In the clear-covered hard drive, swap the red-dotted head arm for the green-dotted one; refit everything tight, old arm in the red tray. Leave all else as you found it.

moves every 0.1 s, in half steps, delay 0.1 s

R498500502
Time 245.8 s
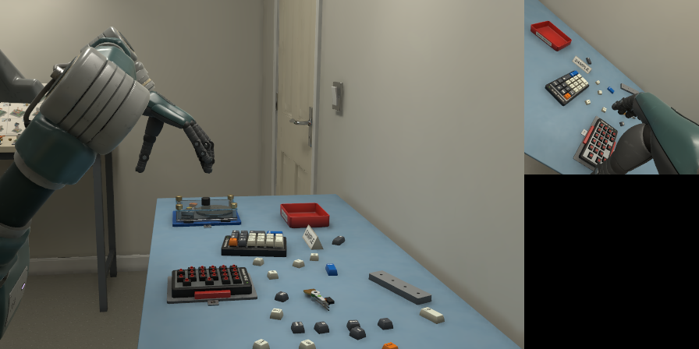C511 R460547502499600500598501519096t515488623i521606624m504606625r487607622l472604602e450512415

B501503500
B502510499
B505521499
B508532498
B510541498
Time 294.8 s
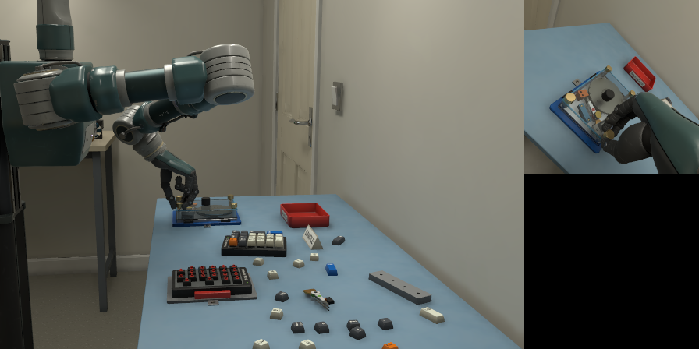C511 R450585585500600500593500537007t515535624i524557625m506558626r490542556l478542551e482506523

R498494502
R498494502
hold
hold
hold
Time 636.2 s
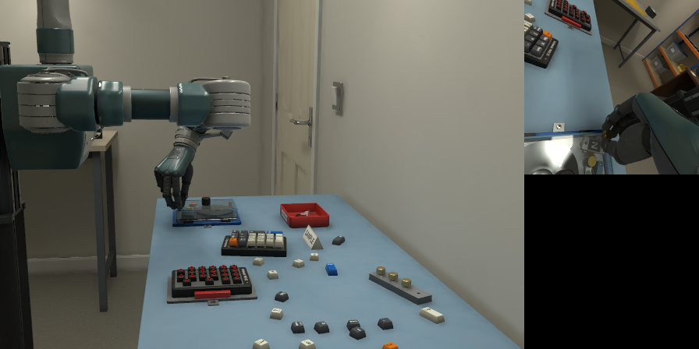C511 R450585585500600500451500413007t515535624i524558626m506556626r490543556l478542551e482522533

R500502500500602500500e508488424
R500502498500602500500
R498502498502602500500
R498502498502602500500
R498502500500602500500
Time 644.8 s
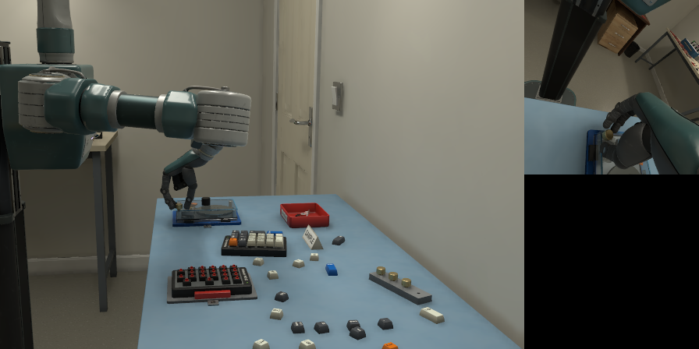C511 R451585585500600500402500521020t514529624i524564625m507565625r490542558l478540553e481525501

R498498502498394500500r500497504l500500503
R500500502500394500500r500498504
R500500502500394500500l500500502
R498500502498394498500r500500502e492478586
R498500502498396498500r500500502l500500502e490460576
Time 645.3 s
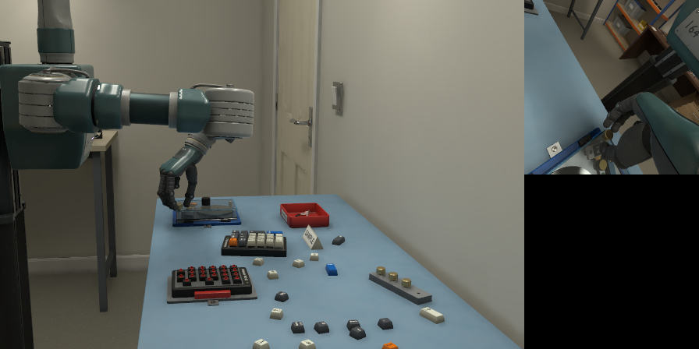C511 R450585585499600500436500423021t515529624i524564626m507565625r490540564l478540558e482523529

R498500502498396498500e489476563
R498500502500394500500l501500501e490498547
R498500502500394500500r500501501l501500501e493504533
R498500500498396500500e495502523
R496500499498396500500l500499501
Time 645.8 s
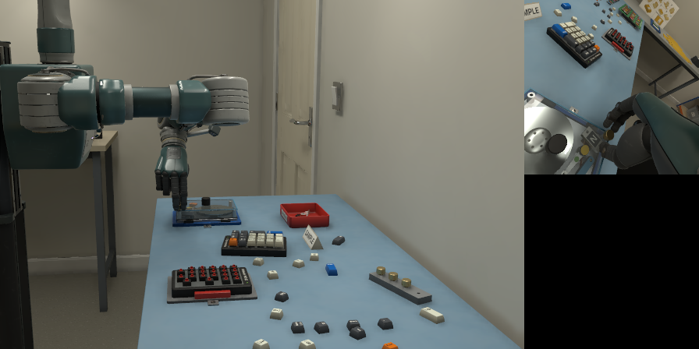C511 R450585585500600500519500402021t515529624i524564626m507565625r490540566l479540559e480520540

R496500499500396500500e500482500
R498498500500396500500e506496481
R498500500500396500500
R497502497500394500500
R497500497500398500500e506436450
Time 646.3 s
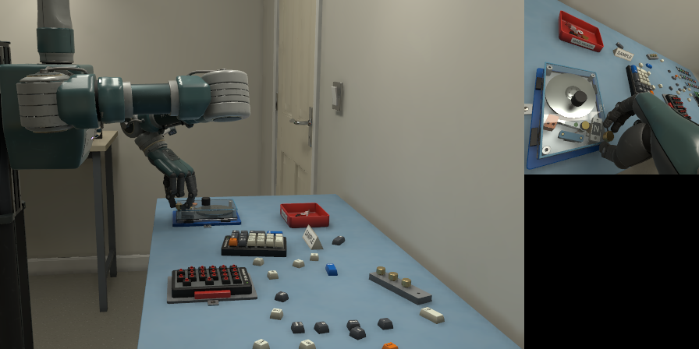C511 R450585585500600500592500461021t515529624i524564626m507565625r490540566l478539560e481517539

R496500499498416500500
R498500502498440500500
R498500502500468500500
hold
hold
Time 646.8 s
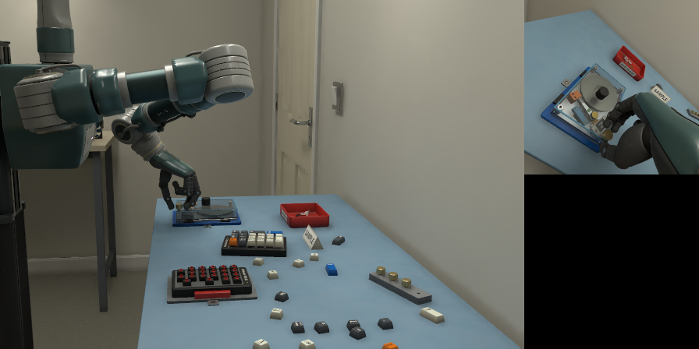C511 R450586585500600500598500518021t515529624i524564626m507565625r490540566l478539560e481506528

Rt500503500i500497500m500497500
R498500502500504500500t500505500i500494500m500495500
R498500502500508500500m500495500
R498500502500510500500t500504500i500494500m500495500
R498500502500514500500t500504500i500494500m500495500
R500500502500524500500t500499500i499499500m500495500
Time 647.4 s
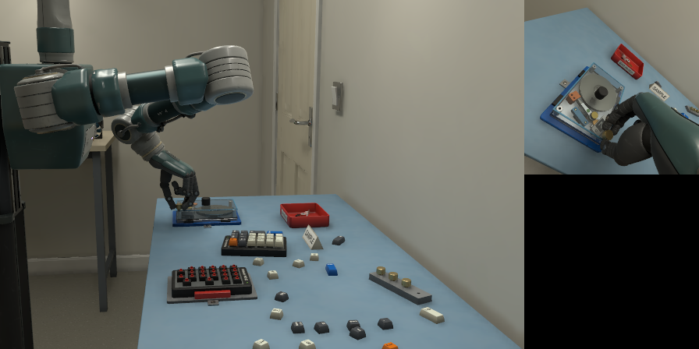C511 R450586585500600500599500513011t515533624i524559626m507560625r490540566l478539560e481507529

R498502502500540500500t500501499i499497499m500499499
R498502502500560500500t501506498i499496498m499498498r500500499l501500499e493522542
R497500503500584500500t502512497i499494498m499497498r500500497l501500497e496560540
R497500503498600500500t502514496i499494498m499494498
R500500502498608500500t503512497m500494498r500500497e496540530
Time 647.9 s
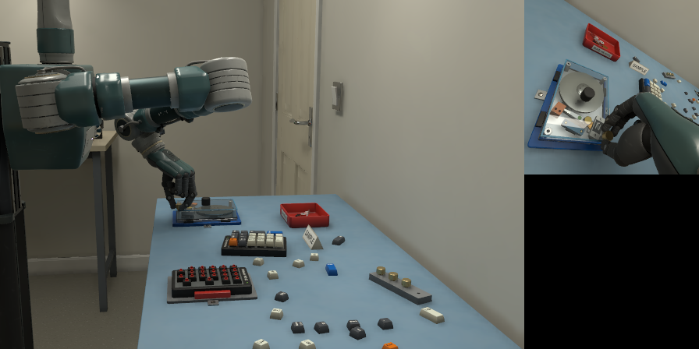C511 R450586585500600501594500467008t514534624i524556625m506558625r490540565l479539559e481515537

R500500502500610498500i498494498r500500497l501501497e495512523
R500500502500610498500i498494498
R502500502500610500500r500500497
R502502502500610500500r500500497l500500498e505524478
R500502502500608498500e508484471
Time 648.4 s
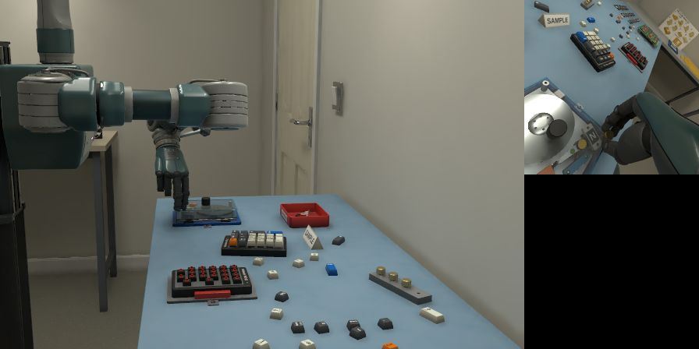C511 R450586585500600499511500401007t514535624i524557626m506557625r490540560l479540555e480525539

R500500500502610498500r500501497l500500498
R500500500502610498500
R502500500502610500500
R500500502502610500500r499501499l500501499e510474424
R500502500502610498500
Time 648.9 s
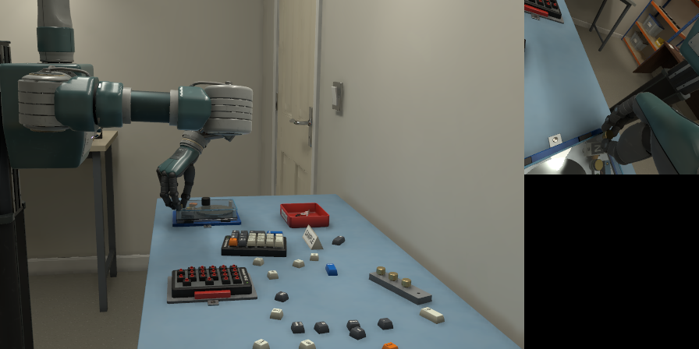C511 R450586585500600499428499431007t514535624i524557626m506557625r490541557l479540553e483524528

R500502500502610498500
R498500500502610500500i498492497r500501499l500501499
R498500500502608500500
R498500500502598498500
R498500502500584498500
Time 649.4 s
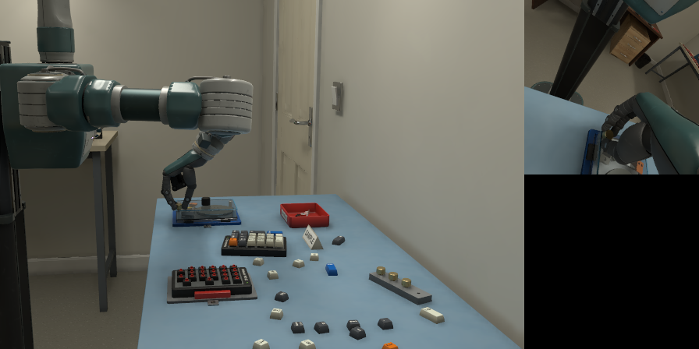C511 R450586585499600499406500534007t514535624i524557626m506557625r490542556l478541551e481519499

R498500502500560500500
R498500502502540500500t503509497i499494498m500495498r500501500
R496500501502520498500t503508497i499495498m500496498
hold
Rt503508498i499495499m500497498
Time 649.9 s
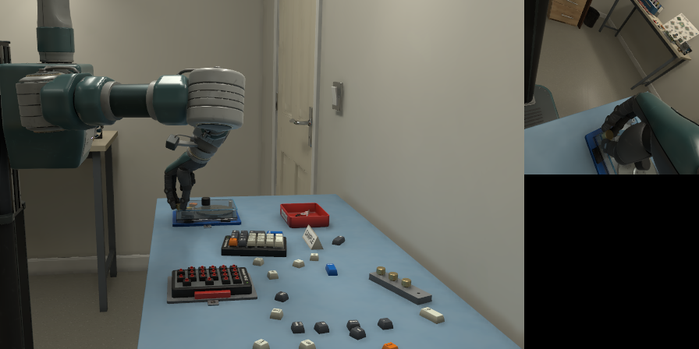C511 R450586585499600500428500569007t514534624i524556626m506557625r490543556l478542551e479516492

Rt503509498i499496499
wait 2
R498498502500498500500t502504499i499498499m500498499
R498498502500496500500t500499500i500499500m500499500
R498498502500490500500i500501500m500501500
R498498502498482500500t500498500i500502500m500502500
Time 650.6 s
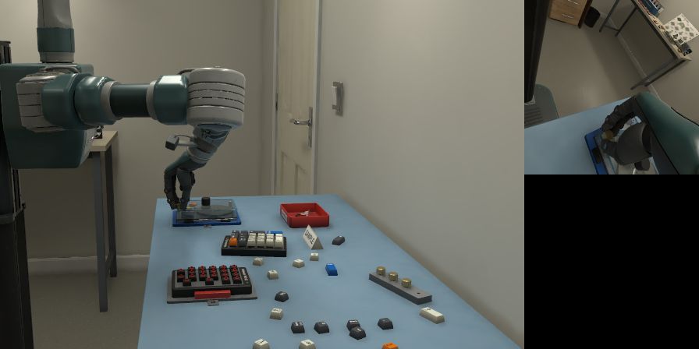C511 R450586585500600500426499567009t514533624i524557626m506558625r490543556l478542551e479516492

R500498502498464500500t500498500i500502500m500502500
R500498502500442500500t500497500i500503500m500503500
R500500502500418500500t500496500i500507500m500506500r500498503l500500502
R500500502500402500500t501498500m500505500r500497504l500499503
R499500504498396500500r500498507l501497504
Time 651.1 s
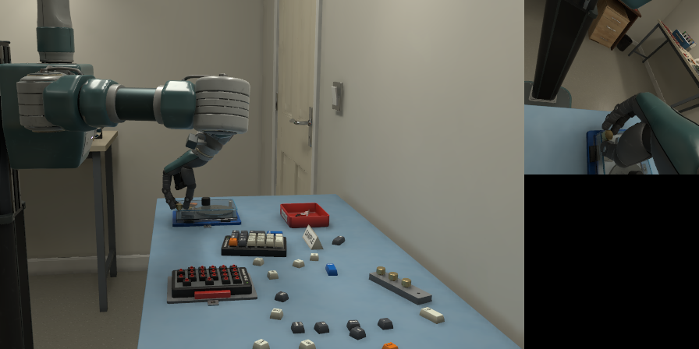C511 R450585584500600500405500530017t514529624i524561626m506562625r490543557l478542551e482520501

R497500503498396500500i499501500l501498505
R497500503498394500500r500500504l500500503
R498500502500394498500r500500502l500500503e495488589
R498500502500394498500r500500502
R498500502498394500500r500500502l501499502
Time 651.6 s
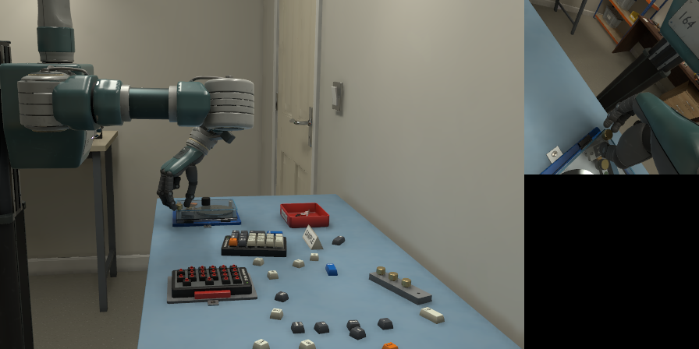C511 R450585585500600501428500430021t515529624i523565626m506565625r490540564l478539558e482519530

R498500502498396500500
R498500502498396498500e491512543
R498500500500394500500e494526529
R498500500500394500500e496516520
R498498500500396500500
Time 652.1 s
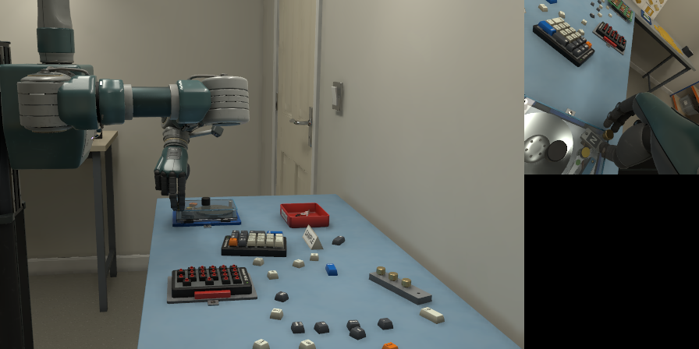C511 R450585585499600500519500402021t515529624i523565626m506565625r490540566l479539559e480521541

R496500499498396500500
R496500499498396500500e505492485
R496500499500396500500
R498500500500396500500e508454463
R498500500500398500500
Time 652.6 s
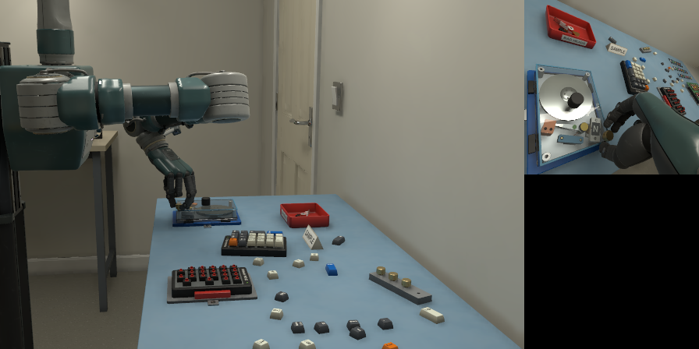C511 R450585585500600500592500461021t515529624i523565626m506565625r490540566l479539559e481514537

R496502499500416500500
R496502499500440500500
R498500500500468500500
hold
Ri500500499
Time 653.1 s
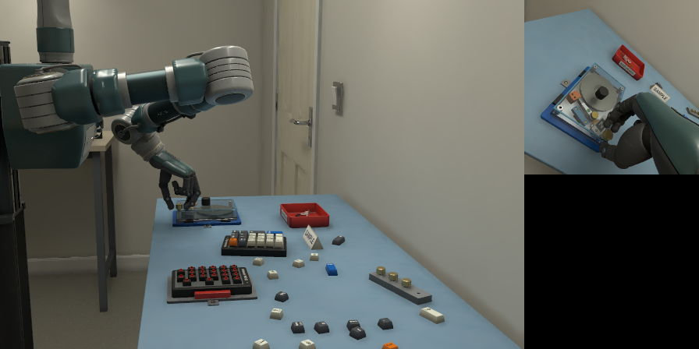C511 R450586585500600500598500517021t515529624i523565626m506565625r490540566l479539559e482507528

hold
Rt500503500i500496500m500497500
Rt500505500m500495500
R498500502500504500500t500505500i500496500m500495500
R498500502500506500500t500505500i500494500m500495500
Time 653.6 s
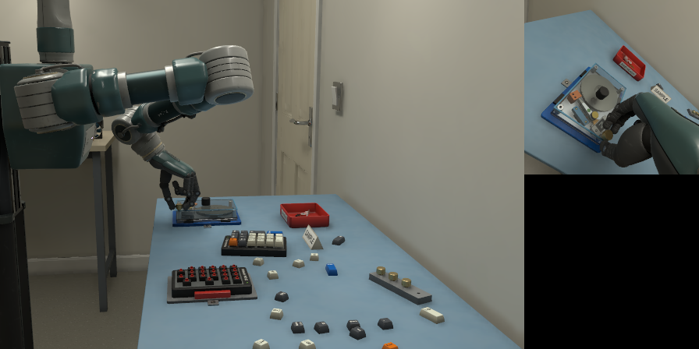C511 R450586585500600500599500517015t515532624i523562626m506562625r490540566l479539559e482507528

R497500503500508500500t500505500i500494500m500495500
R498500502500514500500t501500500m500495500
R498500502500524500500t501502499i500498499m500499499
R497502503498542500500t501507497i499497498m500498498r500500499
R497502503498560500500t501513497i499495498m499496498r500500497l500501498e495514544
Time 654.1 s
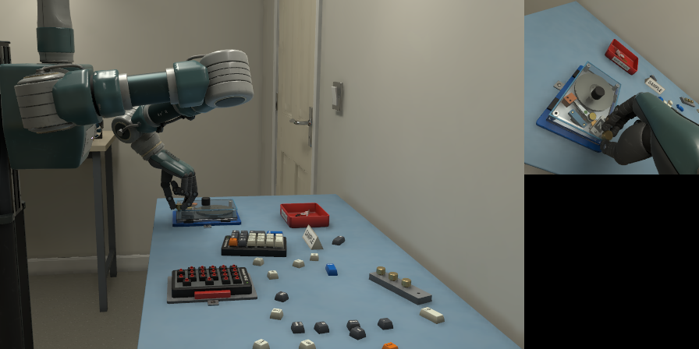C511 R450586585500600500600500501010t515533625i524558626m507558626r490540566l479539559e482508531

R499500504500582498500t502514496i499494498m499494498l501500497e496552540
R500500502500600498500r500500497
R500500502500608500500m500494497r500500497l501501498
R500500502500610500500r500500497l500500498e496514520
R500500502500610498500r500500497l500500498
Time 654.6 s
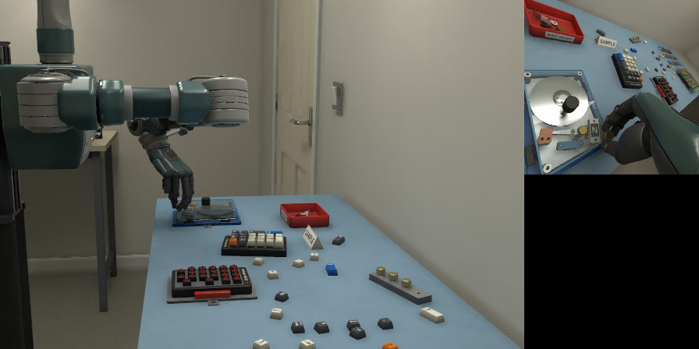C511 R450586585500600500567500426007t514535624i524557625m506558626r490540562l479539556e480521540

R502500502500610498500r500500497l500500498
R502500502500610500500e505526477
R500500500502610500500t504511497m500493497r500501497l500501498e509482469
R500500500502610500500
R500500502502610498500
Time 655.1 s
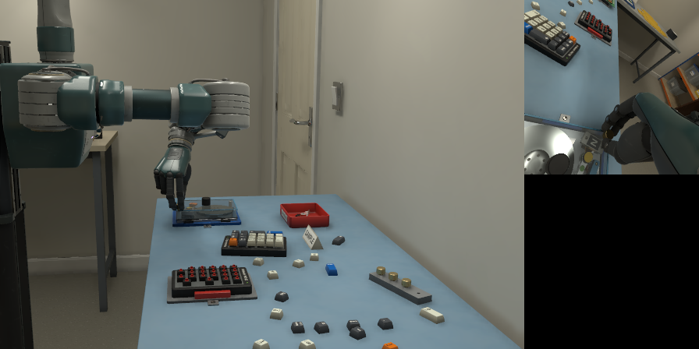C511 R450586585500600500471500404007t514535624i524557625m506558626r490541558l479540553e481522538

R502500502502610500500i498494498r499501499l500501499
R500500500502610500500e510478422
R500500500500610500500
R498500500500610498500i498493498r500501499l500501499
R498500500502610498500
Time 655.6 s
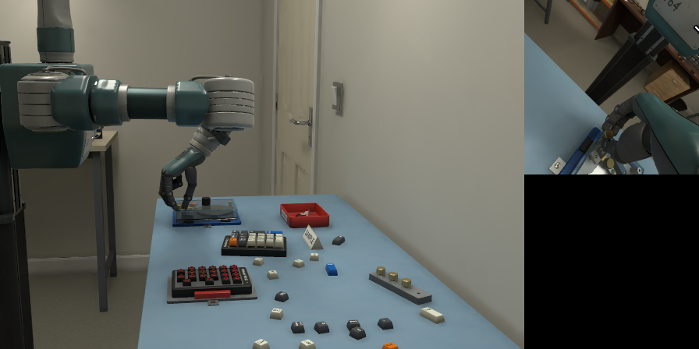C511 R450586585500600499403500475008t515535624i524558626m507558625r490542557l478541551e483520519

R498500500502608500500
R498500500502598500500
R496500501500582500500
R496500501500560500500
R496500501502540500500
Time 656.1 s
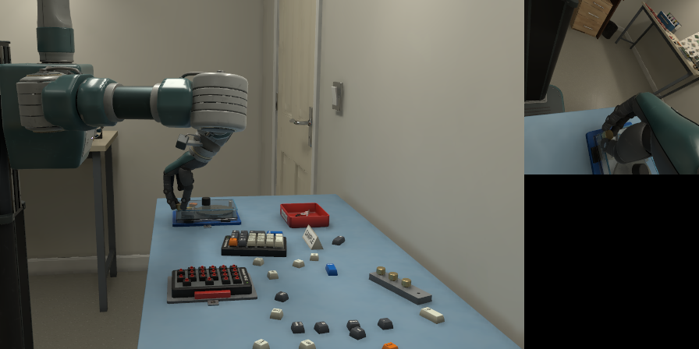C511 R450586585500600500422500562008t515535625i523557626m507557625r490542556l478542551e480517494

R498500502502520500500
R498500502500506500500
hold
hold
R498498502500498498500t501506498i500497499m500497499
R498498502500494498500t500501500i500499500m500499500
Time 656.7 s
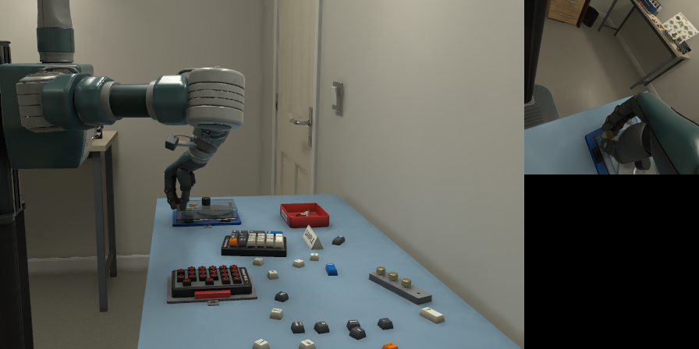C511 R450586585499600500428499569008t515535625i523557626m507557625r490542556l478542551e479516492

R498498502500490500500t500499500i500501500m500501500
R498498502500482500500t500498500i499502500m500502500
R498498502498464500500t500498500i499502500m500503500
R498498502498442500500t500498500i500503500m500503500
R499500504500418500500t500495499i500506499m500506499r500500503l500499503
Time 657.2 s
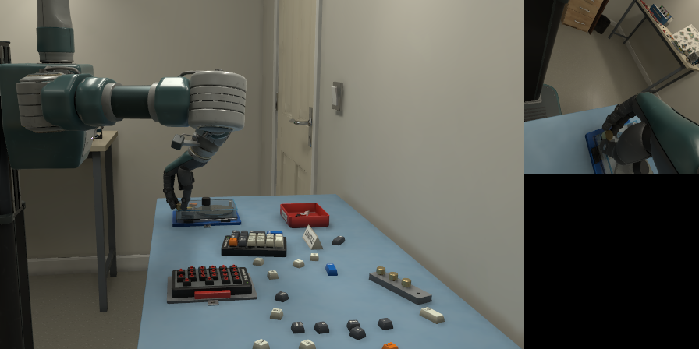C511 R450585584500600500417500557013t515532625i523560626m507560626r490542556l478542551e480517495

R499500504500402500500t500497499m500504499r500499504
R499500504498396500500t500498500i500503500m500503500r500498507l501498506
R500500502498394500500l500499504
R498500502498394500500r500500504l500500503
R498500502498394500500r500500502l500500502e495488589
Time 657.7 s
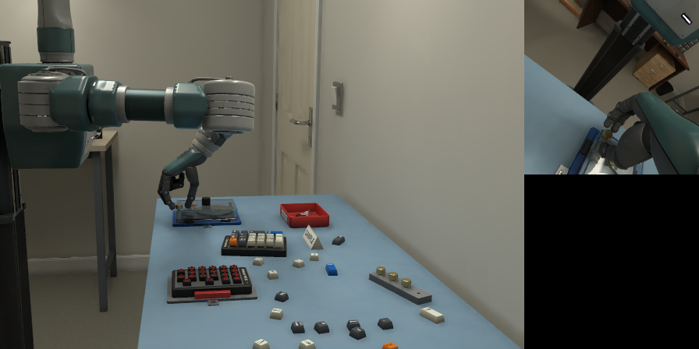C511 R450585585499600500407499463022t515528625i523565626m507565625r490540563l478540556e483521522

R498500502500394498500r500500502
R498500502500396498500r500500502
R498500502498396500500r500500502l501500501
R498500502498394500500e490514545
R498500500498394500500e494528529
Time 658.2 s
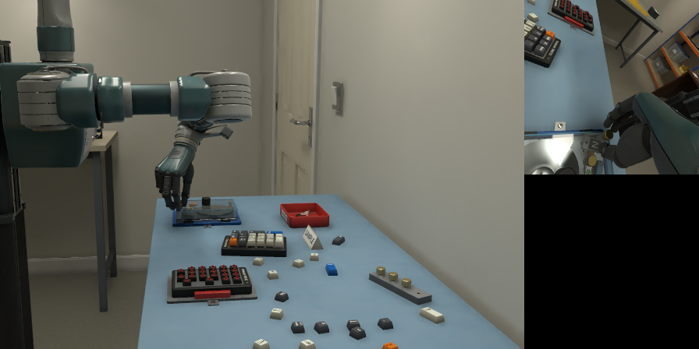C511 R450585585499600500480500402021t515528625i523565626m507565625r490541566l478540558e481519539

R498500500500396500500l500499501e496514520
R496498499500396500500
R496500499500396500500e500480500
R496500499500396500500e503492486
R498500500500396500500
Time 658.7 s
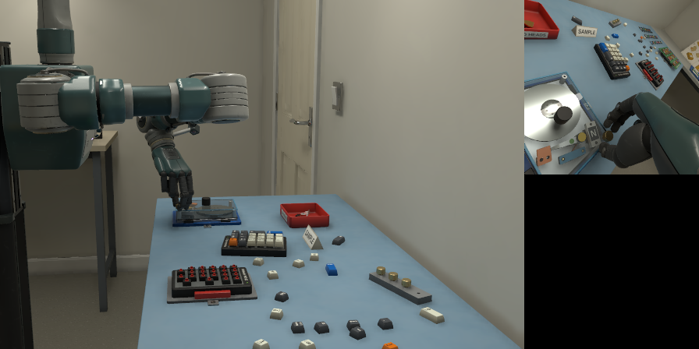C511 R450585585500600500563500422021t515528625i523565626m507565625r490541566l478539560e480519541

R498502500500396500500
R497502497500398500500
R496500499500416500500
R496500499500440500500
R498500502500468500500
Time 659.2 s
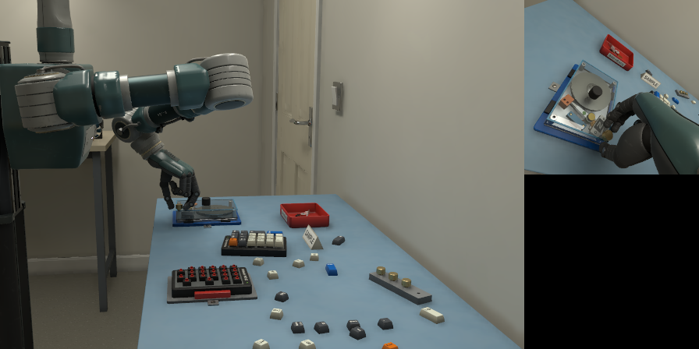C511 R450586585500600500600500503021t515528625i523565626m507565625r490541566l478539560e482509531

hold
hold
R498500502500500500500
hold
Rt500504500i500496500m500497500
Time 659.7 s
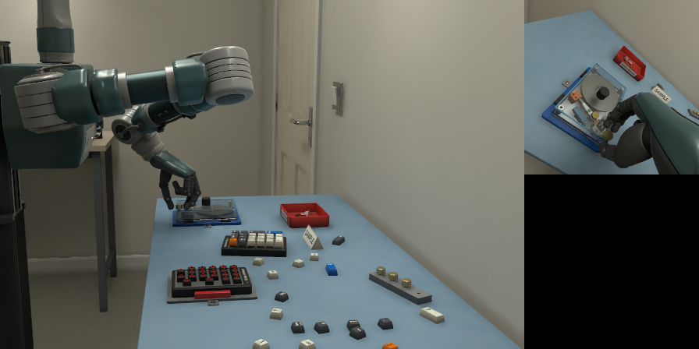C511 R450586585500600500598500518021t515528625i523565626m507565625r490541566l478539560e482507528

R498500502500502500500t500506500i500494500m500495500
R498500502500504500500t500506500i500494500m500494500
R498500502498506500500t500506500i500493500m500494500
R500500502498508500500t500506500i500493500m500494500
R500500502500514500500t500502499i500497499m500499499
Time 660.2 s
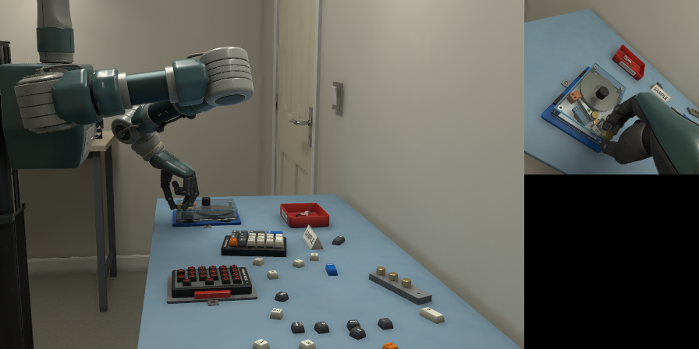C511 R450586585500600500599500515011t515534625i524559626m507560626r490541566l478539560e482507529

R498502502500524500500t501508497i499497498m499498498r500500499l501500499
R498502502500542500500t501512495i499496497m499496497r500500497l501500497e495512534
R498500502500562498500t502514496i499494498m499495498
R499500504500584498500i499494498r500500497e496562540
R499500504500600500500t503513496r500500497l501500497
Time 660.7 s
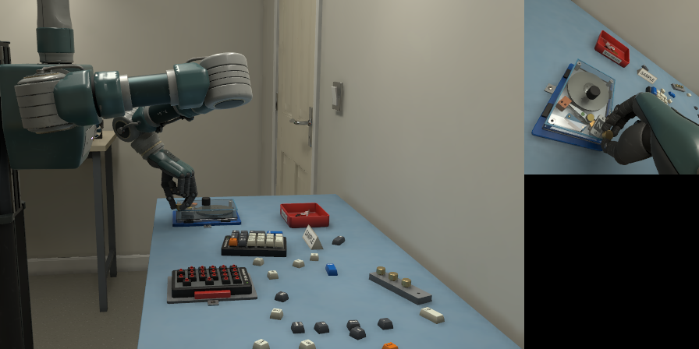C511 R450586585500600500599500483008t514535624i524557625m506557625r490540564l479539557e481511535

R502500502500606500500
R502500502500608498500r500500497e495510522
R500500502500610498500r500500497l500500498
R502500502500612500500e502522490
R502500502500610500500
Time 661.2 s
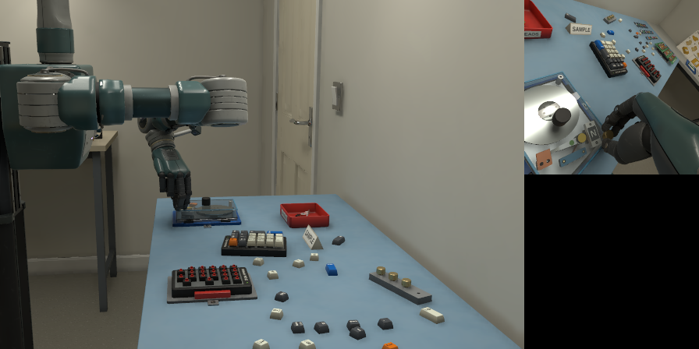C511 R450586585500600500532500405007t513536624i524557626m506558625r490540559l479539554e480523541

R500500500500610500500t505512497i498493498r500501498l500501499e509486469
R500500500502610500500
R500500500502610498500
R500500500502610498500t504511496i498492497r499501499l500501499
R500500500502610500500e510476422
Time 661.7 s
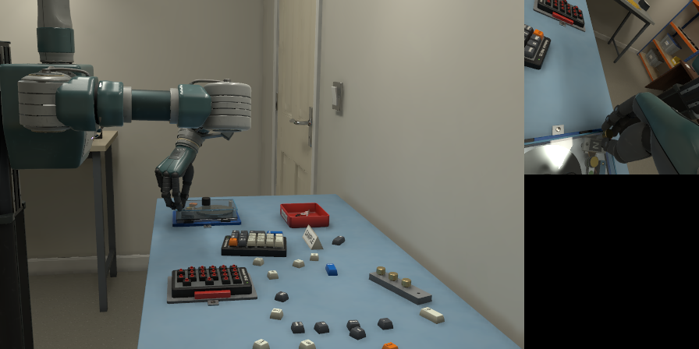C511 R450586585500600500435500424007t515536625i524558626m506558625r490541557l479540552e483524528

R498502500502610500500
R498500500500610500500r500501499l500501499
R498500500502610500500
R498500500502608498500
R496500499502596500500
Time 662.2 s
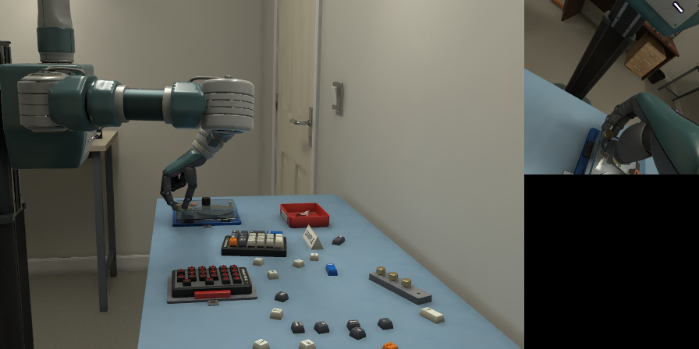C511 R451586585500600500401500516007t515536624i524558626m506557625r490542556l478542551e482519503

R496500501500582500500
R496500501500560500500
R496498501502540500500
R496498501500520500500
R496500501500506500500
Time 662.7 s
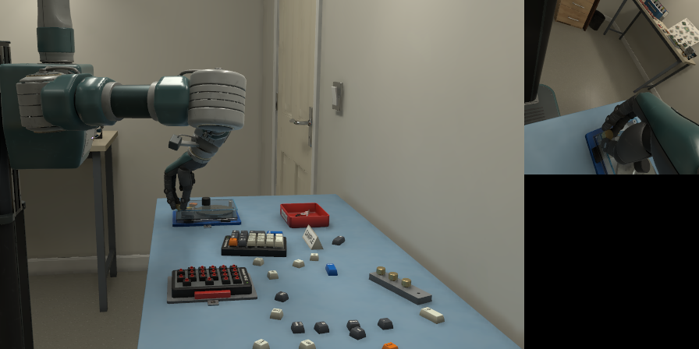C511 R451586584500600500426500567007t515535624i524557626m506557625r490542556l478542551e479516492

hold
hold
R496498501500496498500t503509497i499494498m500498499
R496498501498494498500t501503499i500498499m500499499
R496498501498490500500t500499500i500501500m500501500
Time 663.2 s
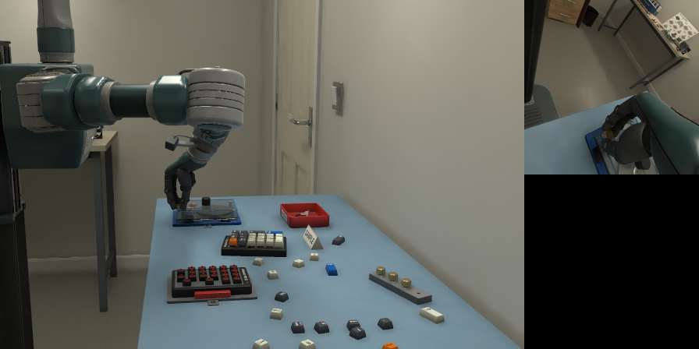C511 R451586584500600500427500569007t515535624i524557626m506557625r490542556l478542551e479516492

R498496502500482500500t500499500i500502500
R498496502500462500500t500499500i500502500m500502500
R500500502498440500500t500498500i500503500m500503500
R499500504498420500500t500495500i500506500m500506500r500499501l500499501
R499500504500404500500m500506500r500497503
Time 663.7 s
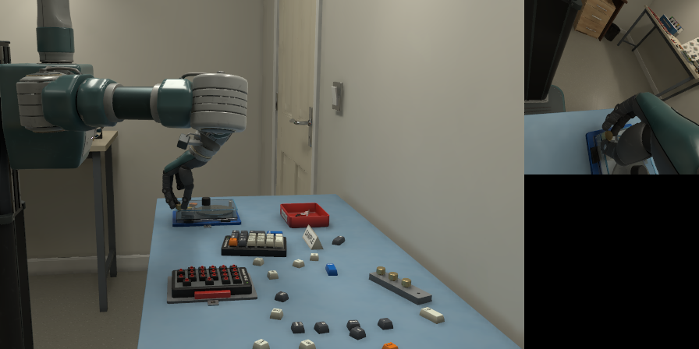C511 R450585584500600500411500546012t514532624i524560626m506559625r490542556l478542551e481518497

R500500502500398500500t501498500r500498506l501498505
R500500502498398500500l501499504
R498500502498398500500
R497500503498398500500r500500502l501498503e496484587
R498500502498398498500r500500502l501499503
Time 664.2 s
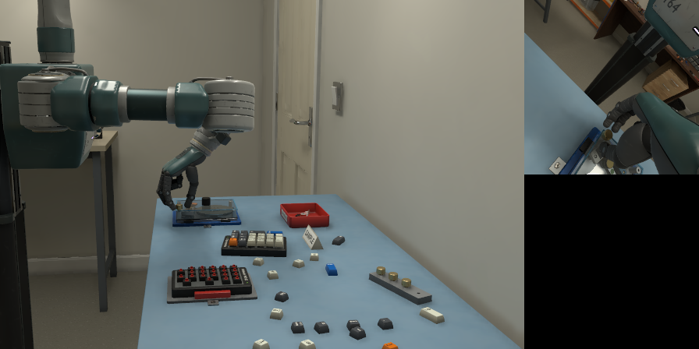C511 R450585585499600500410499456021t515529624i524565626m506565625r490540562l479540555e483521521

R500498502500398498500r500500502
R498500502500396500500r500500502
R498500502498396500500r500500502l500500501
R498500502498398500500l500500501e493524533
R496500499498400500500
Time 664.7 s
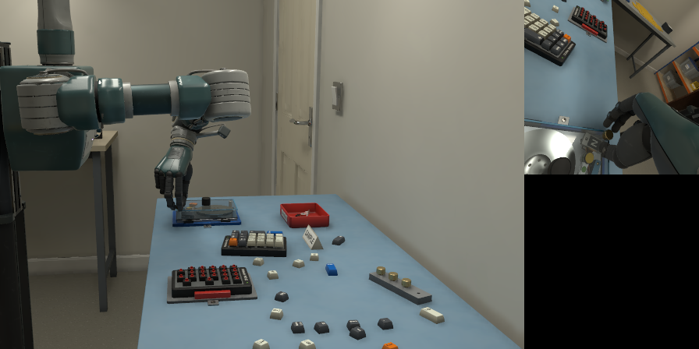C511 R450585585500600500494500400021t515529624i524565626m506565625r490540565l479539559e480519540

R496502499500400500500e498510512
R498500500500398500500
R496500499500398500500e505492487
R496500499500402500500e507508475
R496502499500418500500
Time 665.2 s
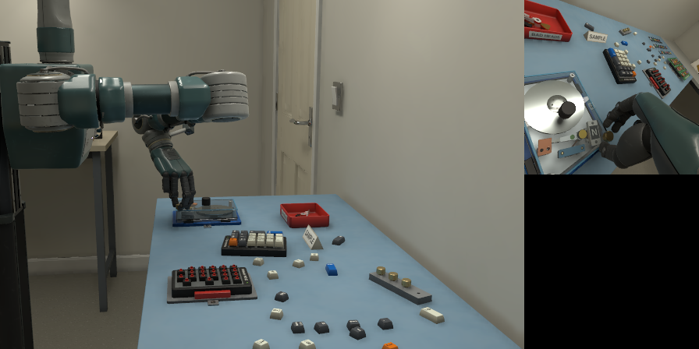C511 R450585585500600500572500430021t515529624i524565626m506565625r490540566l479539559e480518541

R498502500500440500500e501454484
R498502500500468500500
hold
R498500502
R498500502500500500500
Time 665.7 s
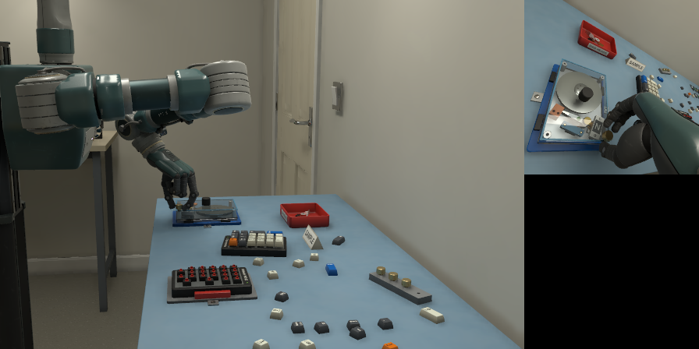C511 R450586585500600500595500470021t515529624i524565626m506565625r490540566l479539559e481513537

Rt500503500i500497500m501498501
Rt500505500i500494500m501496501
R498500502500504500500t500505500
Rt500505500i500494500m500494500
R498500502500506500500t500499500i500494500m500494500
R498500500500510500500t500499500i500494500m500494500
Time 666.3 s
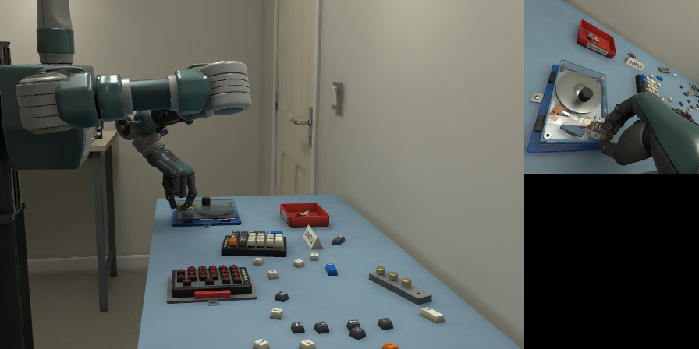C511 R450586585500600500595500468011t515533625i524559626m507560626r490540566l479539559e481514537

R498500502500516500500i499493499m500499499e502524500
R498502502498526500500t501508498i499497499m499497498e503548503
R496502501500536500500t501514496i498495497m499494496r500500497l500501498e500536508
R496500501500552500500t502518494i498493496m499491496l501500497e496510518
R498500502500566500500t502516495r500500497e496498520
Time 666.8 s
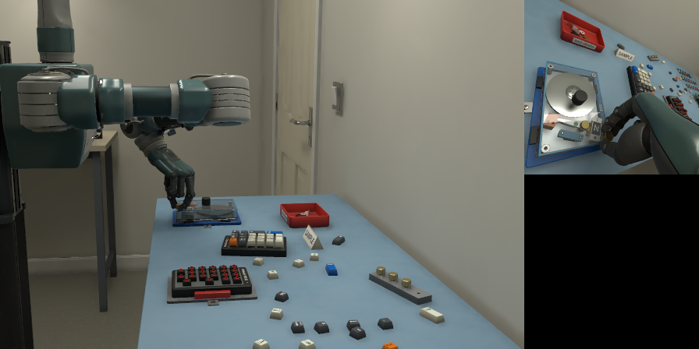C511 R450586585500600500587500451008t515534624i524555626m506558625r490540565l479539559e481520538

R498500502500570500500i498492497r500500497l501501498e497500514
R498500502500570498500t502510497i498495498m500494497r500500497l501500498
R498500502500572500500m500493497l500500498e500512500
R498500502500572500500t503511497i498494498m500492497r500500497l500500498
R498500502500572500500t504512496i498492497m500491496l500500498
